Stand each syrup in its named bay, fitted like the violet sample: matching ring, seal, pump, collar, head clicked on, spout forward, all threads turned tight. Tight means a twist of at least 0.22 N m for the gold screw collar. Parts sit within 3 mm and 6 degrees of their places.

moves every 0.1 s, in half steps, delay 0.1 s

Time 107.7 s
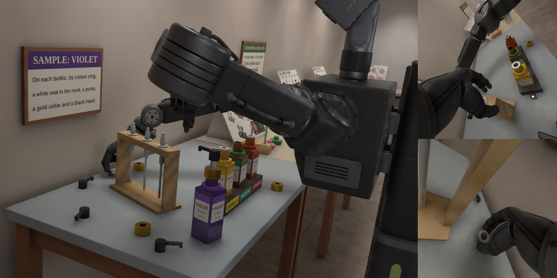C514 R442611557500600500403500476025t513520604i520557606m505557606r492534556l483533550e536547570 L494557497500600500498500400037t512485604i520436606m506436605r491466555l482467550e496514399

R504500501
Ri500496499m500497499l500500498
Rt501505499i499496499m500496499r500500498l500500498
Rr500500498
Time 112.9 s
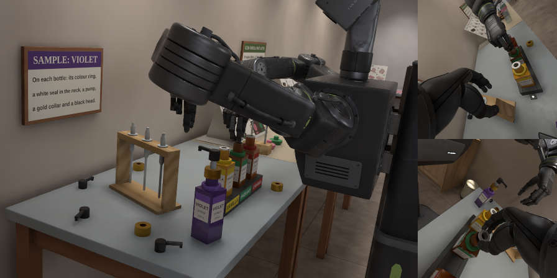C514 R529570535504600500457501410022t512522604i520556605m505556605r492535549l482534544e589525609 L494557497500600500498500400037t512485604i520436606m506436605r491466555l482467550e496514400

R504504499
hold
hold
hold
hold
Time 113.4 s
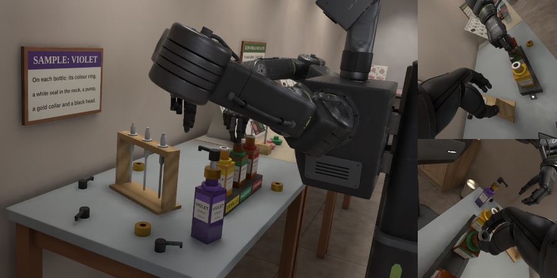C514 R529571535504600500457501410022t512522604i520556605m505556605r492535549l482534544e589525609 L494557497500600500498500400037t512485604i520436606m506436605r491466555l482467550e496514400

hold
Rt502506499
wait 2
R501504502496500501500
R501510502494500500500
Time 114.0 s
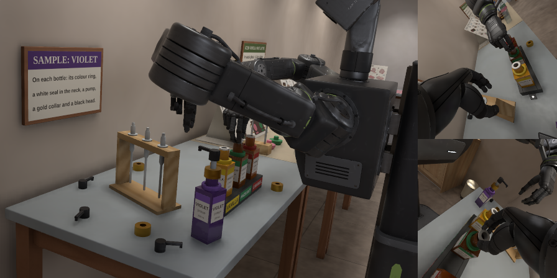C514 R529571535504600500457501410022t514522604i520556606m505556605r492535549l482534544e589525609 L494557497500600500498500400037t512485604i520436606m506436605r491466555l482467550e496514400

R501510502
R503508501
hold
hold
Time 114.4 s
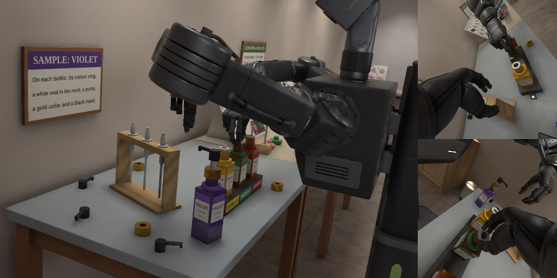C514 R529573536504600497457499410022t514522604i520556606m505556605r492535549l482534544e589527609 L494557497500600500498500400037t512485604i520436606m506436605r491466555l482467550e496514400

R502502499t499506499
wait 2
Rt500504499m500498499
Rt500501500i500499500m500499500
Rt500499500i500501500m500501500
Rt500499500i500502500m500502500
Rt500498500i500502500m500502500
Rt500498500i500503500m500503500
Rt500497500
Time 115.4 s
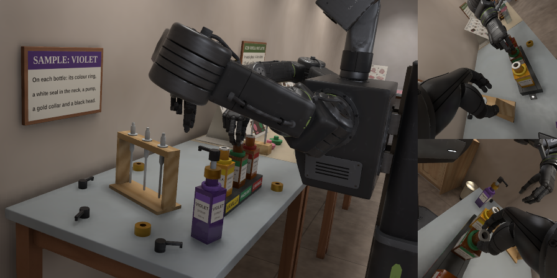C514 R529573536504600497457499410026t513520604i520558606m505558605r492535549l482534544e589527609 L494557497500600500498500400037t512485604i520436606m506436605r491466555l482467550e496514400

Rt500498500i500503500m500502500r500500502l500500501
Rr500498503
Rr500498503l501498503
R502496499t500497500i500502499m500503500r500498503l501498503
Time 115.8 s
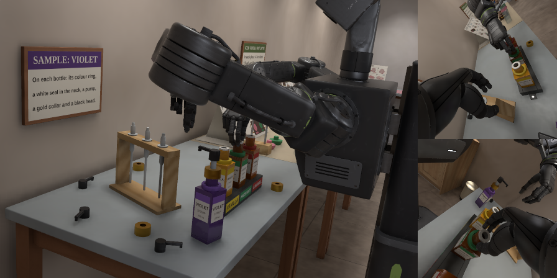C514 R529573536504600497457499410030t513518604i520561606m505560605r492534551l482534545e589527609 L494557497500600500498500400037t512485604i520436606m506436605r491466555l482467550e496514400

R502486499i500503499m500504500r500500502
R502470499t500497500i500502500
R502452499r500500501l500500501
R502440499r500500501l500500501e505472496
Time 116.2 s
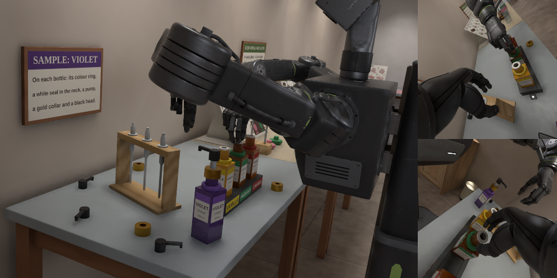C514 R529570536504600497457499410036t513515604i520564605m505564605r492533553l482532548e590526609 L494557497500600500498500400037t512485604i520436606m506436605r491466555l482467550e496514400

R504442499l500500501
R504452499r500501501
R504470499l500500501
hold
